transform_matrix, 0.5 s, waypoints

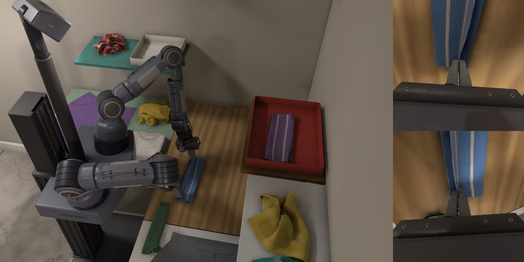R 376 43 779, 37 -2 -93, 93 -5 37, 2. L 402 280 778, 24 -1 -97, -97 6 -24, 2. Base. Camera 647 -918 2154, -13 70 -70, 99 16 -2
right matrix: 0.057 0.927 0.371 0.376 0.998 -0.053 -0.021 0.043 0.000 0.371 -0.929 0.779; gripper: 0.002
left matrix: -0.057 -0.969 0.240 0.402 -0.998 0.055 -0.013 0.280 -0.001 -0.241 -0.971 0.778; gripper: 0.002
base: 0.000 0.000 0.000

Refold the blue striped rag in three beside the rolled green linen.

right matrix: 0.056 0.931 0.360 0.374 0.998 -0.053 -0.019 0.042 0.001 0.361 -0.933 0.781; gripper: 0.018
left matrix: -0.057 -0.971 0.231 0.400 -0.998 0.056 -0.011 0.280 -0.002 -0.232 -0.973 0.780; gripper: 0.018
